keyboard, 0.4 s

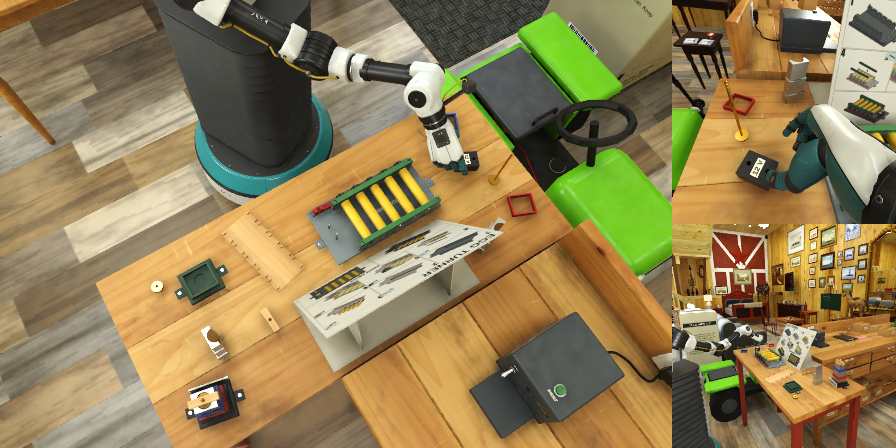R 355 1236 653, 49 87 7, 15 0 -99, 37, tips 15 11 124, 15 82 126, 6 43 74, -10 40 66, -21 39 59. Base. Camera 1315, 3 93 36, 100 -3 0

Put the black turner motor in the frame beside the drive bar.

> d19 f19 w20 e2
